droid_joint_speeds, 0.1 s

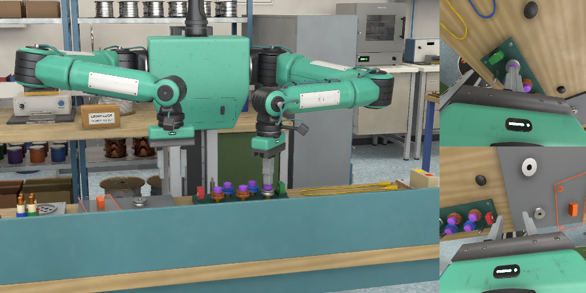R joints 98 35 -101 105 -86 82 -114, 559 -124 104, 0 0 -100, 6 -100 0, 43. L joints 83 37 -89 108 84 -89 121, 540 130 68, 0 0 -100, 76 -64 -1, 0. Torso joints 642. Base. Camera 1965 -222 500, -96 15 -23, 15 99 0

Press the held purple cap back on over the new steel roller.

[0.02, 0.01, 0.01, 0.02, 0.01, 0.01, 0.01, 0.61, 0.14, 0.01, -0.12, 0.03, 0.09, 0.07, 0.03, 0.73, -0.007, 0.000, 0.000, 0.00]
